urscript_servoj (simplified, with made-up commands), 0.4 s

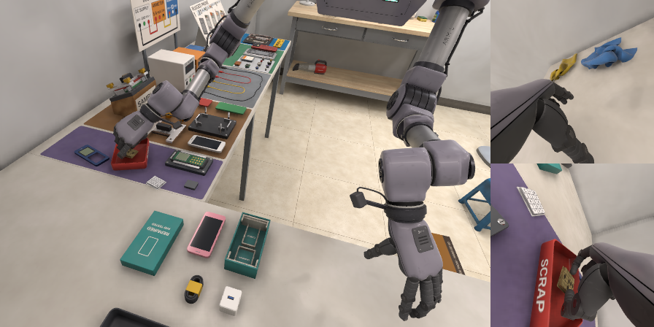R joints -15 33 80 -19 -31 30, 393 -595 23, 4 -53 -85, 99 -10 10, 17, tips 16 24 109, 23 66 110, 5 45 62, -12 43 56, -28 40 51. L joints 25 -8 78 152 72 -144, 619 152 97, 1 0 -100, -83 -55 -1, 96, tips 15 12 123, 26 -105 124, 5 -106 125, -16 -106 122, -40 -102 103. Torso joints 597. Base. Camera 942 -80 585, -74 -17 -65, -29 96 8
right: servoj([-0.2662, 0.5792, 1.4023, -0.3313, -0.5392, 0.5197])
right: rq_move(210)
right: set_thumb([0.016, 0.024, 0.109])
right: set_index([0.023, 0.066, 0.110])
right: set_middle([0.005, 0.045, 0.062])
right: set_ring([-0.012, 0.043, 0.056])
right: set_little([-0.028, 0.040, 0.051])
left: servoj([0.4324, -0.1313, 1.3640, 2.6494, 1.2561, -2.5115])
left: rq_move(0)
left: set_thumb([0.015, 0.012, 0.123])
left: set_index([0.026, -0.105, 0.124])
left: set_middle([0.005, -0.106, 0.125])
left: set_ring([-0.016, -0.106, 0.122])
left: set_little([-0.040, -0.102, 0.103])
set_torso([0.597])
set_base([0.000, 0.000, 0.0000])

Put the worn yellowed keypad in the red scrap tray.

right: servoj([-0.2473, 0.5590, 1.3537, -0.3563, -0.5056, 0.5267])
right: rq_move(214)
right: set_thumb([0.016, 0.024, 0.108])
right: set_index([0.023, 0.066, 0.109])
right: set_middle([0.005, 0.045, 0.063])
right: set_little([-0.027, 0.039, 0.051])
